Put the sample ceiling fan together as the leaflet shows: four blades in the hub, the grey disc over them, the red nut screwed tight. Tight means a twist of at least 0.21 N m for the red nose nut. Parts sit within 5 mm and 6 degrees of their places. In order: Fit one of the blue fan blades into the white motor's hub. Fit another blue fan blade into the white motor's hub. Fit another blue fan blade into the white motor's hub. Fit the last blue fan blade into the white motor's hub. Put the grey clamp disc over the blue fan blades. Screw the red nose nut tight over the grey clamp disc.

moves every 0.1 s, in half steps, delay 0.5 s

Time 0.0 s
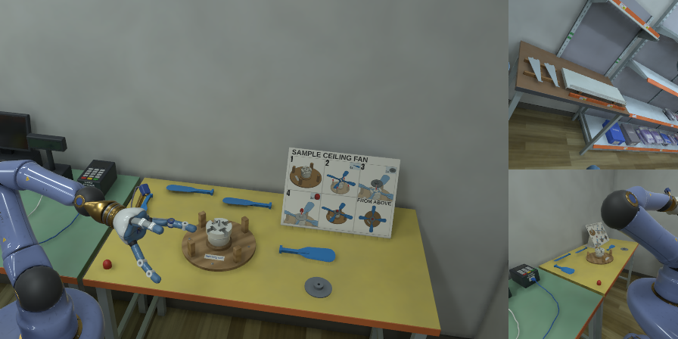C533 R460691459585508447448492415142t500418647i571541647m429541647e333693527

hold
R500494500
R500480500e500482500
R500464500e500464500
R501454498e500454500
R500450500e499454497
R500450500e499454497
R500458500e500458500
R500472500e502464505
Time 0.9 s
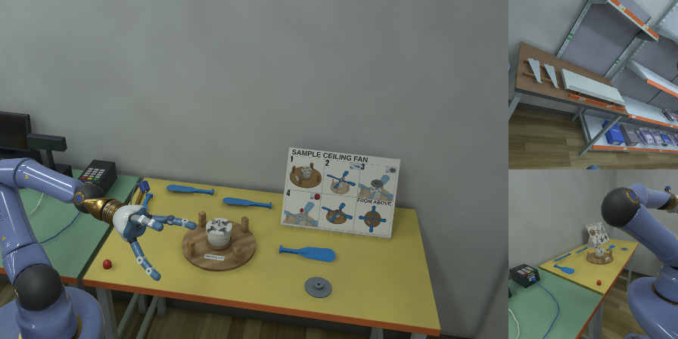C533 R460686459585508447448492415142t500418647i571541647m429541647e333689527

R500488500
hold
hold
hold
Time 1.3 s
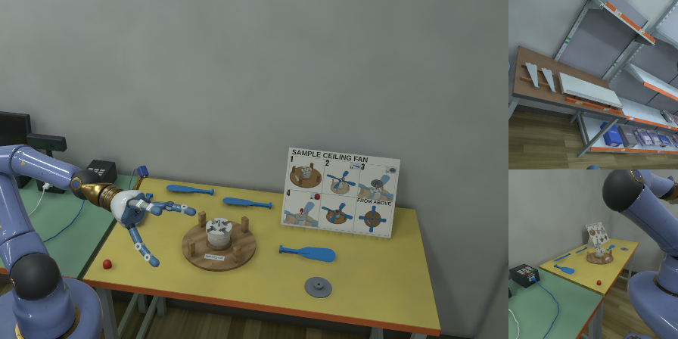C533 R460675459585508447448492415142t500418647i571541647m429541647e333680526

hold
hold
B504496502
B509488506
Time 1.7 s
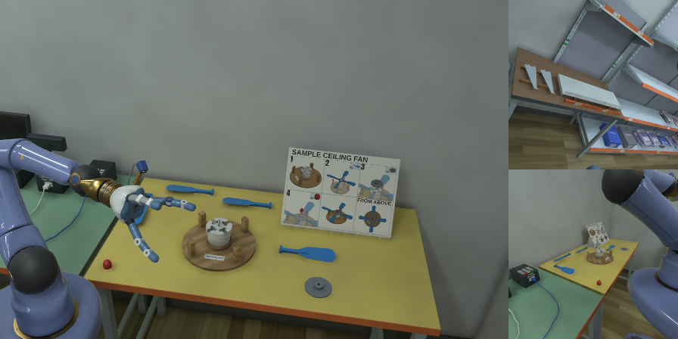C533 R460675459585508447448492415142t500418647i571541647m429541647e333677527

B515481509
B521474512
B527467516
B531462519
B536457521
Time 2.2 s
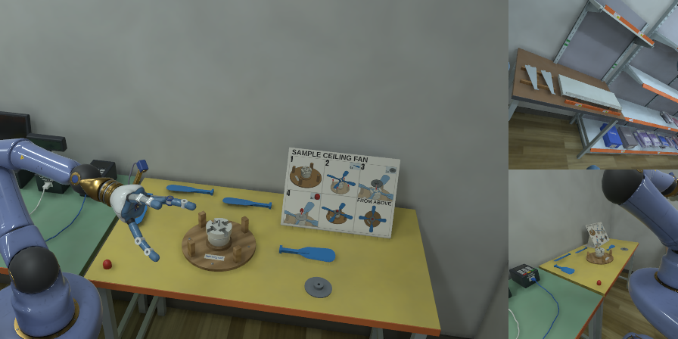C533 R464675461585508449449492414142t500418647i571541647m429541647e335677527

R502500501 B539453523
B542450525
B543448526
B544447526
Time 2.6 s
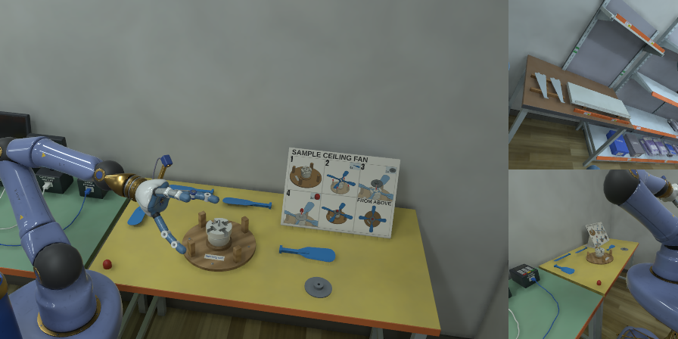C533 R479675469587508452453492412142t500418647i571541647m429541647e349677530

B544447525
B542449525
B539452524
B537455522
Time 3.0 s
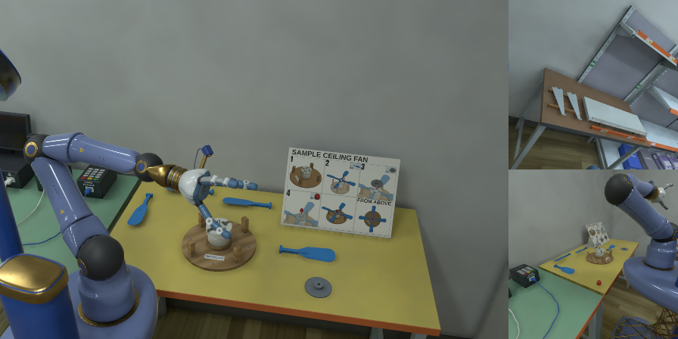C533 R504675485591508459459492409142t500418647i571541647m429541647e370677536

B533461519
B529465517
B523472514
B516480510
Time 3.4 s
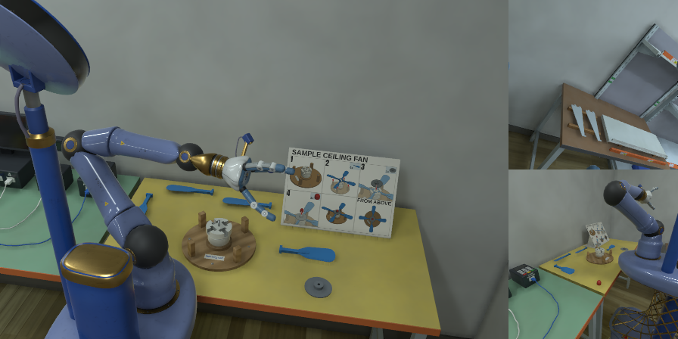C533 R529675504594508466466492406142t500418647i571541647m429541647e392677544

B510487506
B505493503
hold
hold
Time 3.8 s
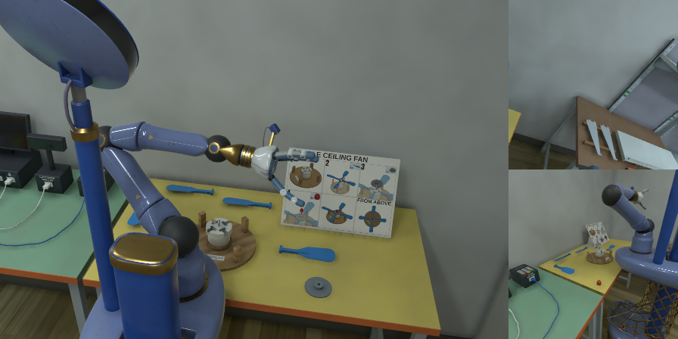C533 R546675518595508471471492405142t500418647i571541647m429541647e406677551

hold
hold
hold
R499498502
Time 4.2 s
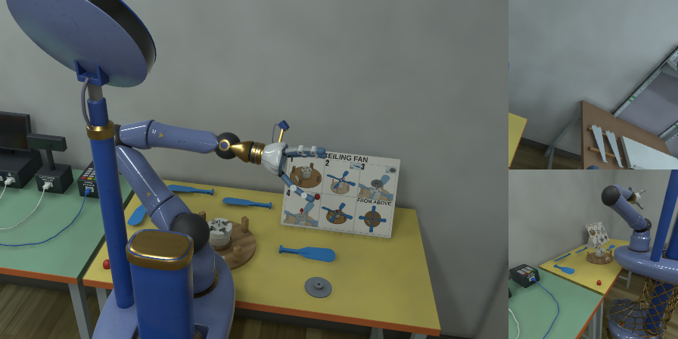C533 R549675521596508472472492404142t500418647i571541647m429541647e409677552

R502498505501496503500
R504496512500492504500
R506494518502488505500
R507492525503486508500
R509490530502482510500
R511490537501476513500
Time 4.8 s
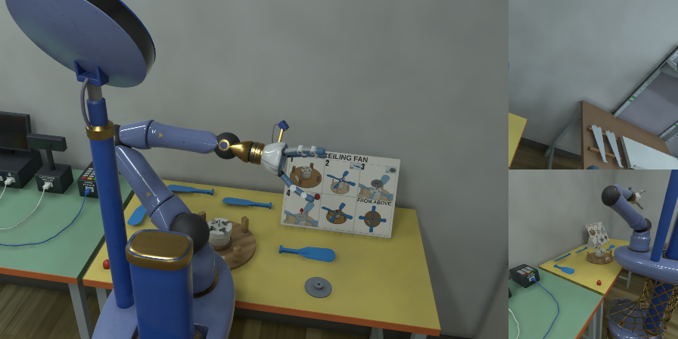C533 R549675521596508472473492404142t500418647i571541647m429541647e409676551

R514492540500474515500
R519496543499472517500
R523502549499468519500
R528508553496466520500
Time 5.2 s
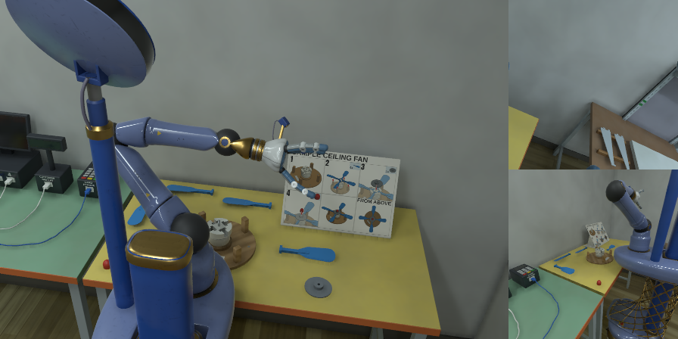C533 R551673527598514483484493402142t500418647i571541647m429541647e408669542

R531518561493462523500
R527534581492460525500
R500552615495458528500
R461566648497456533500e586464444
